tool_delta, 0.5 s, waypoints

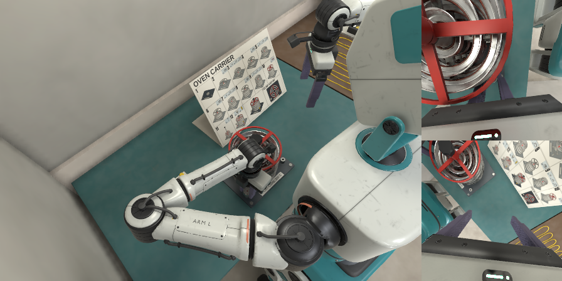R 265 633 603, 0 100 0, 5 0 100, 116. L 57 847 344, 0 100 0, 74 0 -68, 28. Base. Camera 895, -7 83 55, 100 8 0

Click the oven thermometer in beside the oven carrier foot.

R500500500 L500500499500500500513 B500500500
